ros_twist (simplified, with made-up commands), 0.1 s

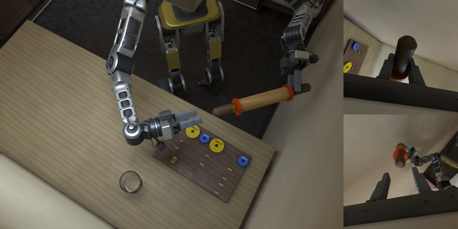R 568 -164 278, -2 100 -4, -71 -5 -70, 48. L 560 192 261, 93 -34 -14, 17 6 98, 30. Base. Camera 859 -290 1139, -35 6 -94, 26 97 -4

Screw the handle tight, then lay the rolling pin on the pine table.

right_twist: {linear: {x: 0.000, y: 0.000, z: 0.000}, angular: {x: 0.00, y: 0.00, z: 0.00}}
right_gripper: {position: 0.048}
left_twist: {linear: {x: 0.000, y: 0.000, z: 0.000}, angular: {x: 0.00, y: 0.00, z: 0.00}}
left_gripper: {position: 0.000}
cmd_vel: {linear: {x: -0.001, y: 0.001}, angular: {z: -0.03}}
